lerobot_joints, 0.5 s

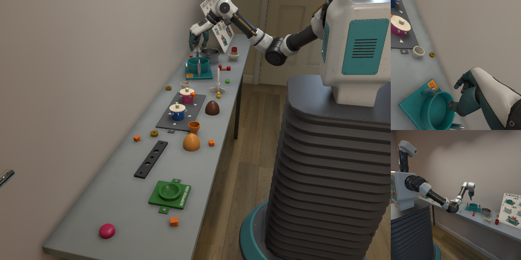R joints 39 35 98 46 -88 -28, 585 -391 939, 17 -15 -97, 84 54 6, 18, tips 15 23 124, 15 70 125, 7 43 74, -10 40 66, -21 39 59. Torso joints 279. Base. Camera 265 994 1403, 19 -82 -55, -97 -23 0
{"j1.pos": 39.2, "j2.pos": 34.8, "j3.pos": 97.5, "j4.pos": 46.1, "j5.pos": -88.5, "j6.pos": -28.3, "grip.pos": 19, "thumb_x.pos": 14.6, "thumb_y.pos": 23.4, "thumb_z.pos": 124.1, "index_x.pos": 14.8, "index_y.pos": 70.0, "index_z.pos": 125.3, "middle_x.pos": 6.7, "middle_y.pos": 43.2, "middle_z.pos": 74.1, "ring_x.pos": -9.8, "ring_y.pos": 40.5, "ring_z.pos": 66.0, "little_x.pos": -21.5, "little_y.pos": 38.9, "little_z.pos": 59.3, "t1.pos": 279.0, "forward.pos": 0.0, "left.pos": 0.0, "turn_left.pos": 0.0}

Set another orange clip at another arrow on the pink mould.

{"j1.pos": 39.0, "j2.pos": 34.5, "j3.pos": 98.9, "j4.pos": 45.6, "j5.pos": -89.1, "j6.pos": -27.7, "grip.pos": 19, "thumb_x.pos": 14.7, "thumb_y.pos": 23.3, "thumb_z.pos": 124.1, "index_x.pos": 14.7, "index_y.pos": 70.1, "index_z.pos": 125.2, "middle_x.pos": 6.6, "middle_y.pos": 43.4, "middle_z.pos": 73.6, "ring_x.pos": -9.9, "ring_y.pos": 40.5, "ring_z.pos": 66.0, "little_x.pos": -21.5, "little_y.pos": 39.0, "little_z.pos": 59.5, "t1.pos": 279.1, "forward.pos": 46.6, "left.pos": -95.4, "turn_left.pos": 0.1}
